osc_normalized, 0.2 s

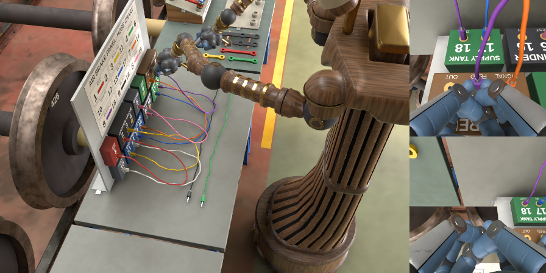R 722 -482 199, 57 0 -82, 58 71 40, 0, tips 0 28 136, -29 2 100, 0 27 179, -27 0 179. L 884 -251 203, 56 -2 -83, -56 72 -40, 0, tips 0 -28 134, -29 -2 101, 5 -14 173, -12 7 172. Base. Camera 221 1337 1705, 17 -62 -77, -98 -22 -4

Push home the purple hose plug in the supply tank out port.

[0.000, 0.000, 0.000, 0.000, 0.000, 0.000, 1.00, 0.000, 0.000, 0.000, 0.000, 0.000, 0.000, 0.000, 0.000, 0.000, 0.000, 0.000, 0.000, -0.023, 0.002, 0.000, 0.002, -0.017, -0.002, 1.00, 0.000, 0.000, 0.000, 0.000, 0.000, 0.000, 0.000, 0.000, 0.000, 0.000, 0.000, 0.000, 0.000, 0.000, 0.000]
